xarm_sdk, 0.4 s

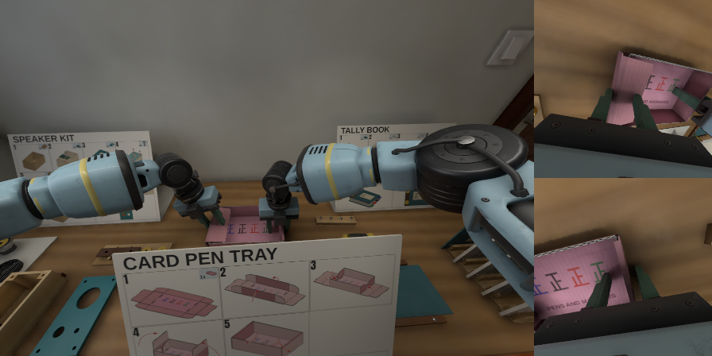R 556 -59 794, 0 -2 -100, -2 -100 2, 43. L 557 135 837, -1 -29 -96, -2 -96 29, 36. Base. Camera 211 -5 1281, 78 -4 -62, -5 -100 0
right.set_servo_cartesian([555.6, -59.3, 794.1, 178.7, -0.2, -1.3])
right.set_gripper_position(330)
left.set_servo_cartesian([557.5, 135.3, 837.3, 163.3, -0.1, -1.4])
left.set_gripper_position(280)
base.move(0.0, 0.0, 0.0)

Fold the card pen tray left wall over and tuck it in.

right.set_servo_cartesian([555.4, -59.4, 782.2, 177.7, 0.0, -1.4])
right.set_gripper_position(340)
left.set_servo_cartesian([559.3, 135.1, 820.6, 178.9, 0.4, -1.3])
left.set_gripper_position(188)
